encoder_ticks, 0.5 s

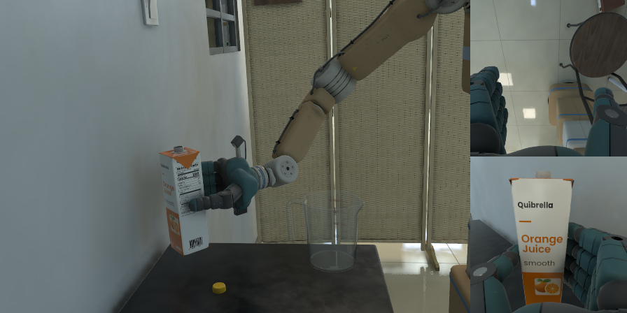R joints -23 50 68 91 38 66, 330 -847 156, 70 -71 -1, -71 -70 0, 62, tips 0 -53 180, 43 34 183, 14 34 183, -14 34 183, -43 34 183. L joints 51 14 60 16 -108 98, 653 241 191, 0 0 -100, 0 -100 0, 156, tips 0 97 180, 43 -93 183, 14 -93 183, -14 -93 183, -43 -93 183. Torso joints 553. Camera 1236 -543 476, -95 -20 -24, -18 98 -7
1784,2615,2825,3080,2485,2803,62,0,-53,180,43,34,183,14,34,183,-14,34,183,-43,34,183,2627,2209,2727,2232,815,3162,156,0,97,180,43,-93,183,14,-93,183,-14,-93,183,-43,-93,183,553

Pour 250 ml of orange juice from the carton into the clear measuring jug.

1765,2633,2855,3108,2488,2788,47,0,-36,178,43,27,182,14,27,182,-14,27,182,-43,27,182,2626,2209,2728,2232,815,3161,156,0,97,180,43,-93,183,14,-93,183,-14,-93,183,-43,-93,183,553
